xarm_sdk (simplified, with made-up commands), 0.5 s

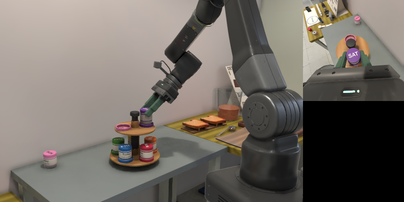R 497 156 976, 8 71 -70, 99 -11 0, 41. Camera -567 652 1309, 87 -42 -24, -43 -90 1
arm.set_servo_cartesian([496.9, 156.1, 976.4, 179.8, -45.2, 83.8])
arm.set_gripper_position(315)

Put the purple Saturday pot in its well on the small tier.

arm.set_servo_cartesian([508.2, 158.8, 967.3, 179.9, -45.3, 83.8])
arm.set_gripper_position(289)
